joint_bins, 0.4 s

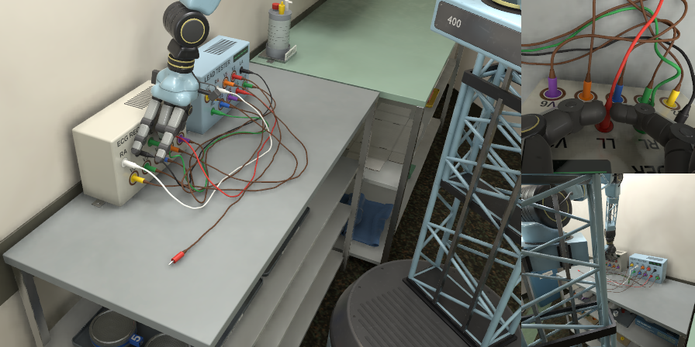R joints 49 63 20 95 -42 19 -44, 671 -390 106, 17 -3 -99, 73 67 11, 3, tips 0 -15 158, 30 121 161, 0 12 159, -30 118 163. Torso joints 755. Base. Camera 1049 682 790, -42 -70 -57, -87 48 4

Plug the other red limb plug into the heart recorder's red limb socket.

129 128 128 128 128 128 128 0 128 128 128 128 129 128 128 128 128 128 131 125 128 128 128 128
